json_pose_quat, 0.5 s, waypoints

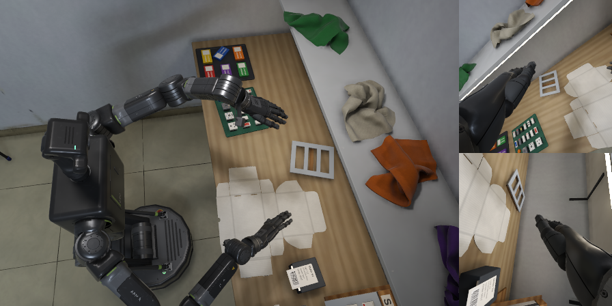R 638 -259 1045, 68 -30 -67, 50 85 13, 28, tips 55 104 74, 26 141 101, 4 153 102, -18 145 97, -40 121 88. L 586 79 1345, 0 0 -100, -100 0 0, 28, tips 55 -104 74, 26 -141 101, 5 -153 102, -18 -145 98, -39 -120 88. Base. Camera 363 -472 2234, 11 46 -88, 98 -17 3
{"right": {"position": [0.638, -0.259, 1.045], "rotation": [0.406, 0.265, 0.873, -0.049], "gripper": 0.028, "thumb": [0.055, 0.104, 0.074], "index": [0.026, 0.141, 0.101], "middle": [0.004, 0.153, 0.102], "ring": [-0.018, 0.145, 0.097], "little": [-0.040, 0.121, 0.088]}, "left": {"position": [0.586, 0.079, 1.345], "rotation": [0.002, 0.707, -0.707, -0.001], "gripper": 0.028, "thumb": [0.055, -0.104, 0.074], "index": [0.026, -0.141, 0.101], "middle": [0.005, -0.153, 0.102], "ring": [-0.018, -0.145, 0.098], "little": [-0.039, -0.120, 0.088]}, "base": [0.000, 0.000, 0.000]}

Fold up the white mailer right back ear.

{"right": {"position": [0.581, -0.290, 0.915], "rotation": [0.032, 0.572, 0.817, -0.071], "index": [0.026, 0.144, 0.097], "little": [-0.040, 0.123, 0.085]}, "left": {"rotation": [0.001, 0.708, -0.707, -0.002], "index": [0.027, -0.144, 0.096], "ring": [-0.017, -0.144, 0.098], "little": [-0.040, -0.122, 0.085]}, "base": [0.000, 0.000, -0.001]}
